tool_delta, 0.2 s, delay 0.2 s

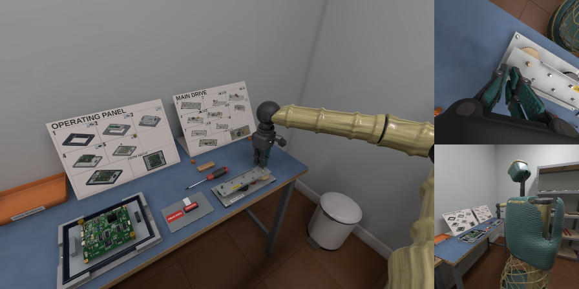R 186 548 641, 0 100 0, -73 0 -69, 8. Base. Head -20 35. Camera 606, 0 58 81, 100 0 0

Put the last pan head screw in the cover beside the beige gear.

R501495502500500533492 B500500500
